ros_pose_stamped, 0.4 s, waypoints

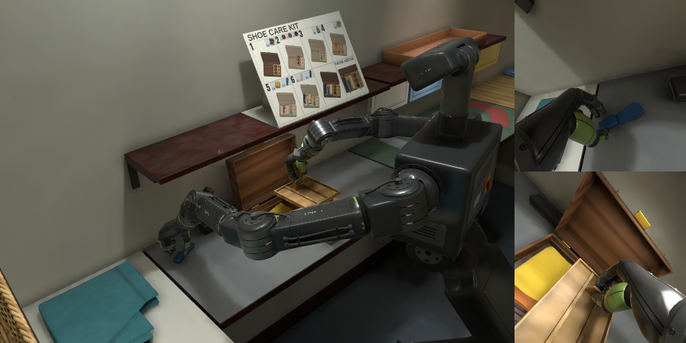R 502 -75 123, -8 -9 -99, 99 -9 -7, 1, tips 16 38 124, 23 55 125, 6 53 125, -10 43 56, -22 42 51. L 673 343 37, 0 0 -100, -94 -34 0, 26, tips 15 -27 125, 24 -67 125, 6 -68 125, -10 -40 66, -21 -39 60. Base. Camera -245 1056 913, 56 -68 -48, -79 -60 -6
right_pose: {position: {x: 0.5023, y: -0.0749, z: 0.1229}, orientation: {x: 0.736, y: 0.674, z: -0.059, w: 0.004}}
right_gripper: {position: 0.0006}
right_thumb: {thumb_x: 0.0157, thumb_y: 0.0381, thumb_z: 0.1243}
right_index: {index_x: 0.0232, index_y: 0.0546, index_z: 0.1252}
right_middle: {middle_x: 0.0060, middle_y: 0.0528, middle_z: 0.1245}
right_ring: {ring_x: -0.0100, ring_y: 0.0428, ring_z: 0.0561}
right_little: {little_x: -0.0220, little_y: 0.0420, little_z: 0.0508}
left_pose: {position: {x: 0.6732, y: 0.3427, z: 0.0367}, orientation: {x: 0.820, y: -0.573, z: 0.001, w: 0.001}}
left_gripper: {position: 0.0260}
left_thumb: {thumb_x: 0.0149, thumb_y: -0.0266, thumb_z: 0.1247}
left_index: {index_x: 0.0239, index_y: -0.0675, index_z: 0.1253}
left_middle: {middle_x: 0.0061, middle_y: -0.0677, middle_z: 0.1247}
left_ring: {ring_x: -0.0100, ring_y: -0.0402, ring_z: 0.0657}
left_little: {little_x: -0.0211, little_y: -0.0392, little_z: 0.0599}
base: {forward: 0.0000, left: 0.0000, turn_left: 0.000}

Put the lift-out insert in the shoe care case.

right_pose: {position: {x: 0.5165, y: -0.0076, z: 0.1202}, orientation: {x: 0.733, y: 0.678, z: -0.060, w: 0.004}}
right_gripper: {position: 0.0003}
right_thumb: {thumb_x: 0.0177, thumb_y: 0.0602, thumb_z: 0.1153}
right_index: {index_x: 0.0208, index_y: 0.0430, index_z: 0.1203}
right_middle: {middle_x: 0.0057, middle_y: 0.0447, middle_z: 0.1205}
right_ring: {ring_x: -0.0101, ring_y: 0.0430, ring_z: 0.0561}
right_little: {little_x: -0.0216, little_y: 0.0420, little_z: 0.0507}
left_pose: {position: {x: 0.6732, y: 0.3429, z: 0.0364}, orientation: {x: 0.819, y: -0.573, z: 0.001, w: 0.001}}
left_gripper: {position: 0.0258}
left_thumb: {thumb_x: 0.0150, thumb_y: -0.0266, thumb_z: 0.1248}
left_index: {index_x: 0.0239, index_y: -0.0674, index_z: 0.1253}
left_middle: {middle_x: 0.0061, middle_y: -0.0676, middle_z: 0.1248}
left_ring: {ring_x: -0.0100, ring_y: -0.0402, ring_z: 0.0654}
left_little: {little_x: -0.0216, little_y: -0.0392, little_z: 0.0593}
